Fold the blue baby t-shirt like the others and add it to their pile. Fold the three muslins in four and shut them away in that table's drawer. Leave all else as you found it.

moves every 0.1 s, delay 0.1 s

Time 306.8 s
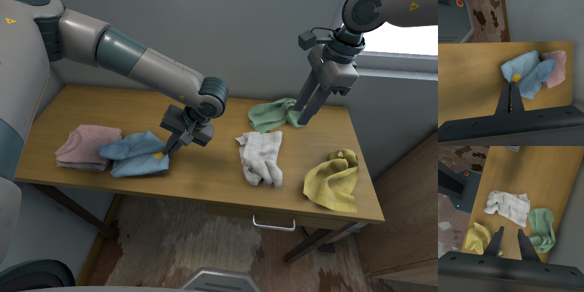C553 R546603351487599502498498600039e620514300 L452636344447585506416447511004e411543346 E507553

R506499501499504497500 L515507497
R503499500 L509504497
L504502498
L501500499500500499500
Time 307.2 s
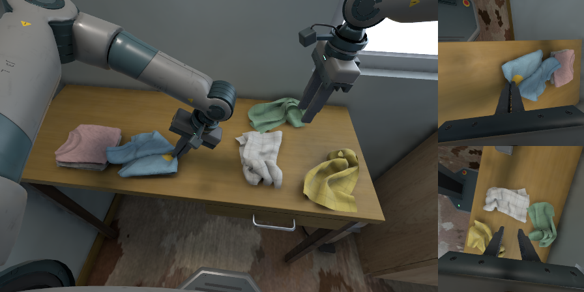C553 R548602352491600501503499600039e619513300 L458638344450586506414449511004e415544347 E507553

L500500499
hold
hold
hold
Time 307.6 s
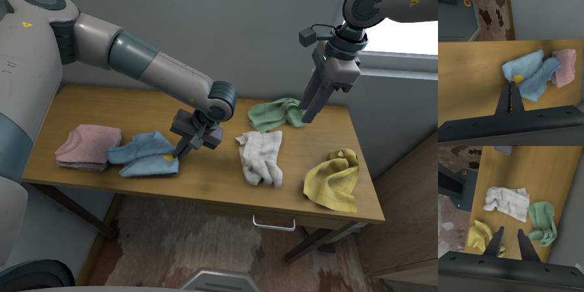C553 R548602352491600501503499600039e619513300 L458639343450587506414450511004e415544347 E507553

hold
L499499499
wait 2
L510500498
L519500497
L519500496
L511499498
L504499498500500500500
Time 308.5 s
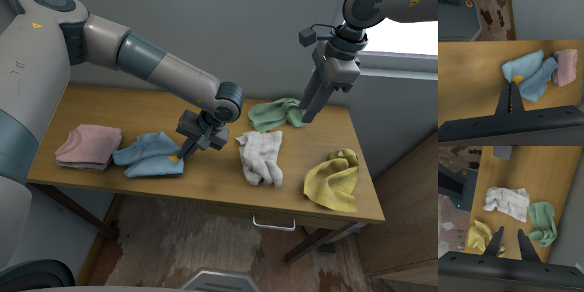C553 R548602352491600501503499600039e619513300 L463639343450586506414450511004e420545347 E507553

L500499499
hold
hold
hold
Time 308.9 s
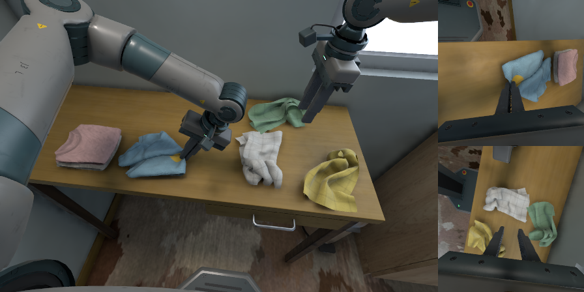C553 R548602352491600501503499600039e619513300 L464639343450586506414450511004e421545348 E507553

hold
hold
L499499499500500500522
hold
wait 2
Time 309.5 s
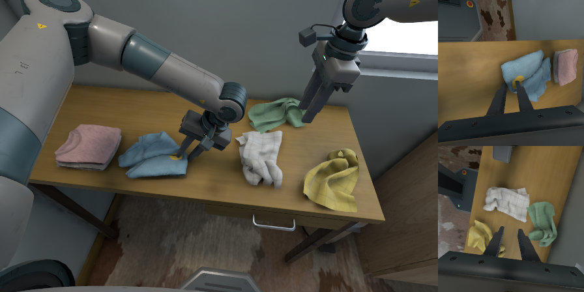C553 R548602352491600501503499600039e619513300 L464639343450586506414450511026e421545348 E507553

hold
L499498499
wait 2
L501493499500501499500
L505484499499502497500
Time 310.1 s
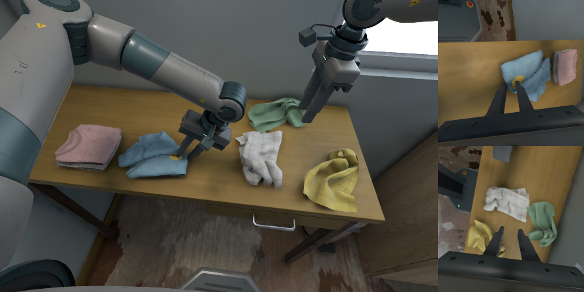C553 R548602352491600501503499600039e619513300 L464638343450586506414450511026e421545348 E507553

L507476499498504495503
L506472498497506493500
L502472499495510493500
L496472499494514493500
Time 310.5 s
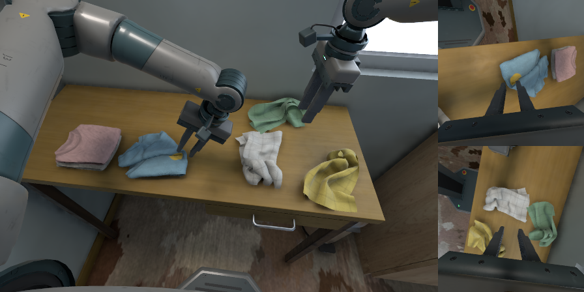C553 R548602352491600501503499600039e619513300 L466631343456589506412455517029e418540347 E507553

L489474500493517493500
L484474501492520493500
L479477502492521493500
L476479502492521493500
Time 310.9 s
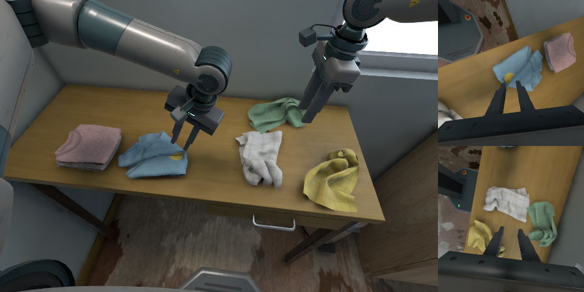C553 R548602352491600501503499600039e619513300 L462622343464593506415465538029e407535344 E507553

L473482502492521493500e450491481
L471484503492521493500
L471487503492521493500
L470491502492521493500
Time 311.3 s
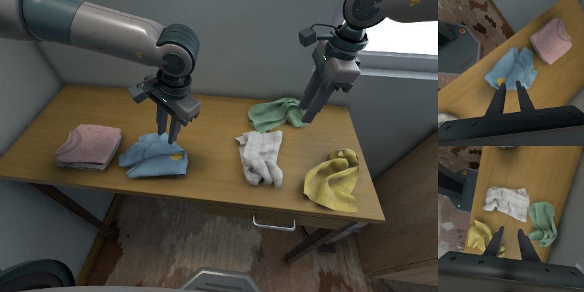C553 R548602352491600501503499600039e619513300 L454616344474596505425477562029e391531338 E507553

L471494502493521494500
R500499499 L473496502494522494500
L474497502495522495500
L475498502496522495500
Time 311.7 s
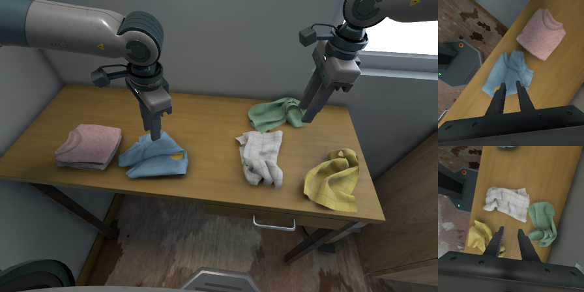C553 R548602352491600501503499600039e620513300 L444614345483598503442488580029e375533330 E507553

L474499501497523495503e468504476
L474500500498523495500e469505475
L474500500498523496500
L473500499498523496500
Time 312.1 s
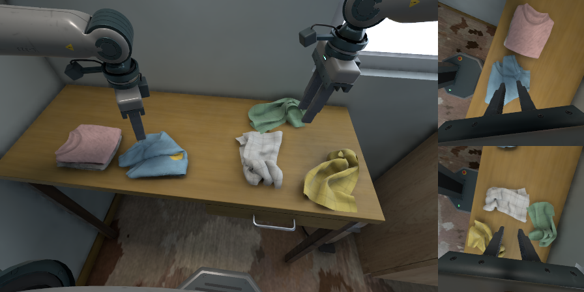C553 R548602352491600501503499600039e620513300 L435614346490599503465494594032e363535321 E507553

L473500499497523496500
L473501499497522496500
L475501499498521496500
L477501499498519496500
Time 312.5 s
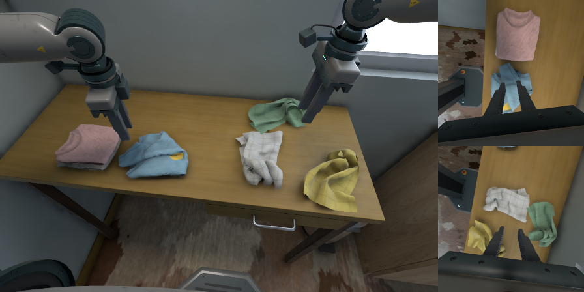C553 R548602352491600501503499600039e620513300 L426615346495600501491498600032e353538312 E507553

L481501499498516497500
L485501499499512498500
L490500499499508499500
L494499499500505499500
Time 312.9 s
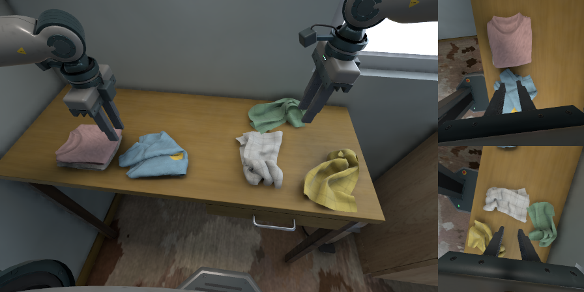C553 R549602352491600501503499600039e620513300 L420615346499600500509500600032e347541305 E507553

L498499499
hold
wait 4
L502498499
hold
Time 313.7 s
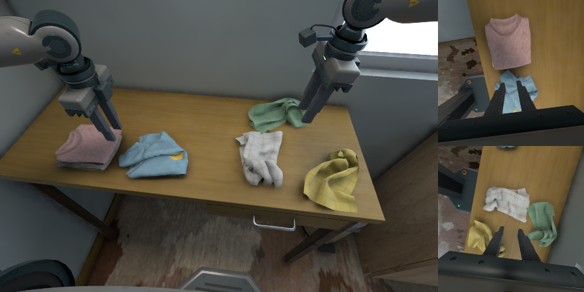C553 R548602352491600501503499600039e620513300 L418616346500600500513500599032e346541303 E507553

hold
hold
hold
R490501493500501502500 L500503497
R478502488500502504497 L499507495500500500503
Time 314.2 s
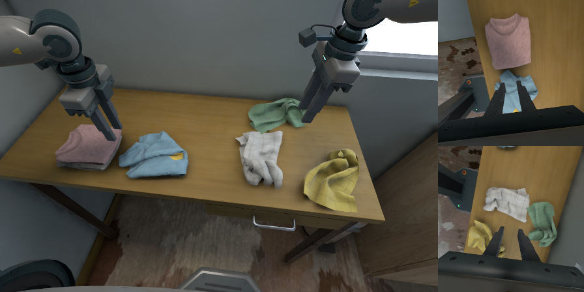C553 R548602352491600501503499600039e620513300 L419615346500600500513500599032e346541303 E507553

R462504481501502507500 L498513493
R451506476501503509496e490503510 L497516493
R444507473501503511500e486503513 L497518492
R441507473501503512500e483503515 L498519493
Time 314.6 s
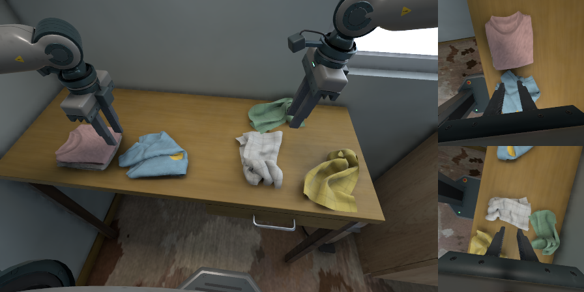C553 R538604347485599502506499600034e618513302 L418619345500600500513500599035e345543302 E507553

R440507473500502511500 L498520493
R439508474500502510500 L499520494
R439509475500502510500 L499521495
R438509475501502510497e468506523 L499520496e501505502
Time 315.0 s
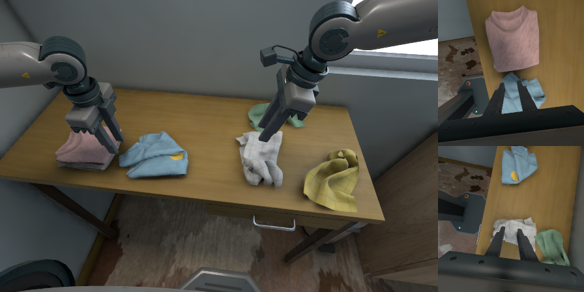C553 R517607338473596503509499600034e611514308 L417626343500600500513500599035e344546302 E507553

R439509476501501510500e464505523 L499520496
R441509477501501509500 L499519497
R449508480500501508500 L500517497
R459506485500501507500 L500513498
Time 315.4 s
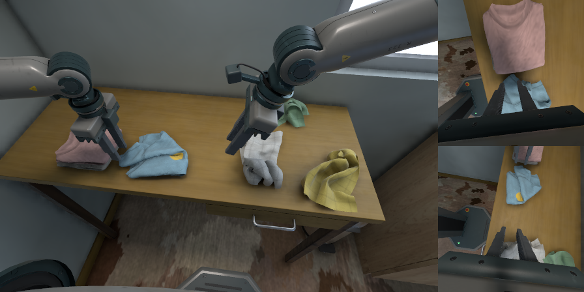C553 R496610330463593505511499599031e599515316 L417633342500600500513500599035e344548302 E507553

R475503490 L501507499
L501503499
hold
hold
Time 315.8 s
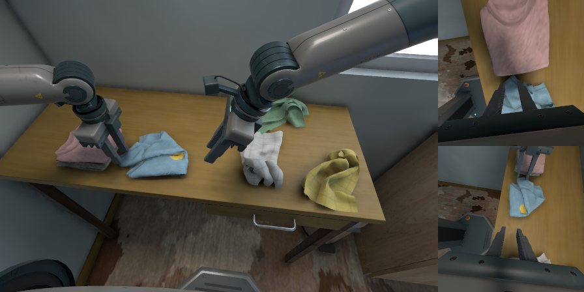C553 R485612327458591505512500599031e592517320 L417637342500600500513500599035e345549302 E507553

hold
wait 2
R502500499
R502500500
hold
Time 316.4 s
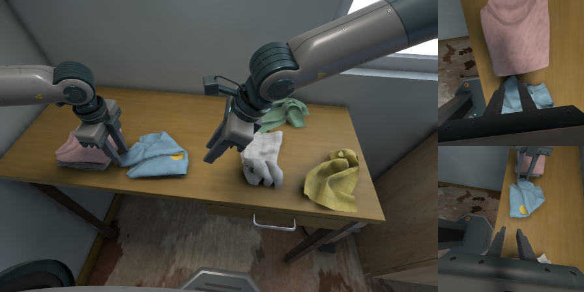C553 R485612327458591505512500599031e592517320 L417637342500600500513500599035e345549302 E507553

hold
hold
L501502499
L501505499
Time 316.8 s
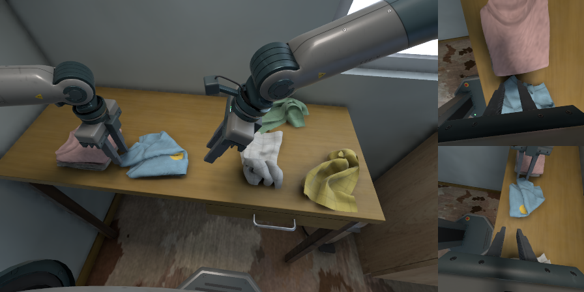C553 R485612327458591505512500599031e592517320 L417637342500600500513500599035e345549302 E507553

L501509499
L501511499
L501511499
L501509498
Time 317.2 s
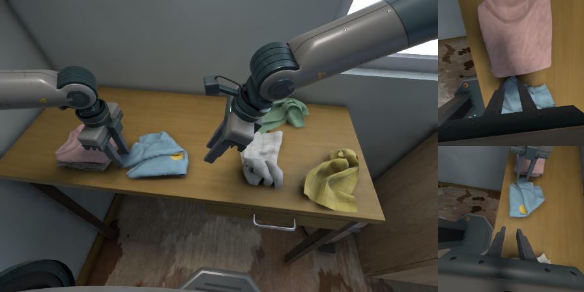C553 R485612327458591505512500599031e592517320 L417641342500600500513500599035e345550302 E507553

R501499498 L500506499
hold
hold
hold
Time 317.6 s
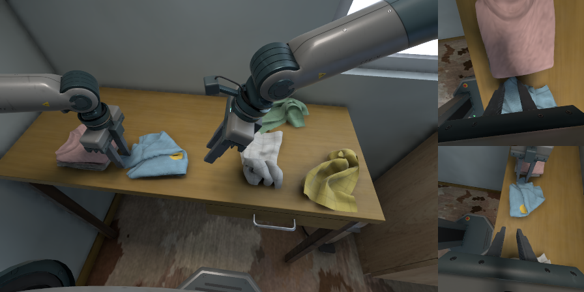C553 R485612327458591505512500599031e592517320 L417643342500600500513500599035e345552303 E507553

L500500499500500500493
hold
hold
hold
L501500499500500501495
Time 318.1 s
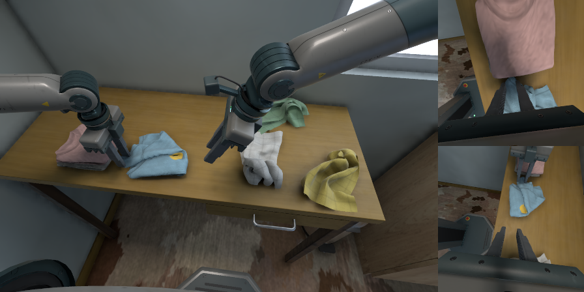C553 R486612327458591505512500599031e592517320 L417643342500600500513500599028e345552303 E507553

hold
hold
L500500499
L500500499500499500493
